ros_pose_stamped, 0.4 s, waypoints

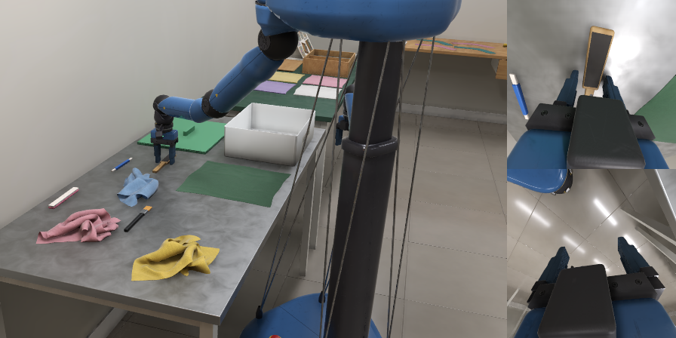R 319 -410 844, 0 0 -100, 100 0 0, 94. L 655 263 812, 0 0 -100, -79 -61 0, 48. Base. Camera -1098 1247 1612, 72 -58 -38, -62 -78 4
right_pose: {position: {x: 0.3187, y: -0.4098, z: 0.8440}, orientation: {x: 0.707, y: 0.707, z: 0.001, w: 0.000}}
right_gripper: {position: 0.0940}
left_pose: {position: {x: 0.6545, y: 0.2627, z: 0.8122}, orientation: {x: 0.897, y: -0.442, z: -0.001, w: 0.002}}
left_gripper: {position: 0.0480}
base: {forward: 0.0000, left: 0.0000, turn_left: 0.000}

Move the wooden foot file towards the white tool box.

right_pose: {position: {x: 0.3190, y: -0.4098, z: 0.8440}, orientation: {x: 0.707, y: 0.707, z: 0.001, w: 0.000}}
left_pose: {position: {x: 0.6534, y: 0.2628, z: 0.8131}, orientation: {x: 0.897, y: -0.442, z: -0.001, w: 0.002}}
left_gripper: {position: 0.0441}
base: {forward: 0.0000, left: 0.0001, turn_left: 0.000}
